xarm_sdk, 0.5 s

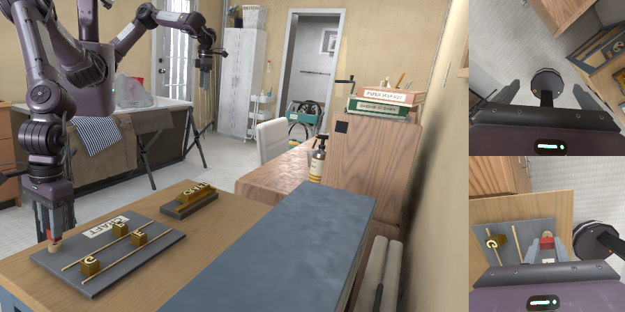R 77 -693 66, 0 0 -100, -71 70 0, 29. L 510 46 330, 0 0 -100, 0 -100 0, 110. Base. Camera 288 -1376 456, 25 92 -29, 97 -24 9
right.set_servo_cartesian([76.6, -692.9, 66.0, 179.7, 0.0, -134.5])
right.set_gripper_position(222)
left.set_servo_cartesian([509.8, 45.8, 329.7, -179.8, 0.2, 0.0])
left.set_gripper_position(850)
base.move(0.0, 0.0, 0.0)

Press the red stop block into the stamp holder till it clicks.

right.set_servo_cartesian([116.0, -666.2, 101.8, 179.8, 0.0, -134.0])
right.set_gripper_position(141)
left.set_servo_cartesian([509.6, 46.8, 329.8, -179.9, 0.1, 0.0])
